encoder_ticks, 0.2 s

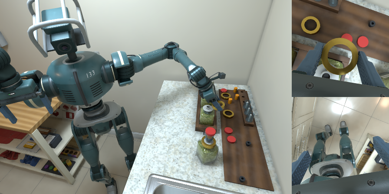R joints 144 40 -103 110 -44 98 -112, 320 -147 396, 0 0 -100, 0 -100 0, 110. L joints 92 110 -92 114 -122 78 71, 320 624 171, 26 49 -83, 89 -47 0, 59. Torso joints 486. Base. Camera 855 146 761, -77 16 -61, 29 95 -11
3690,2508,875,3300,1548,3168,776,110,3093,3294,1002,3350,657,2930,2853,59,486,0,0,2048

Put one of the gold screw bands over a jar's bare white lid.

3690,2507,875,3300,1547,3168,776,110,3093,3363,1023,3440,666,2933,2822,48,485,0,0,2048
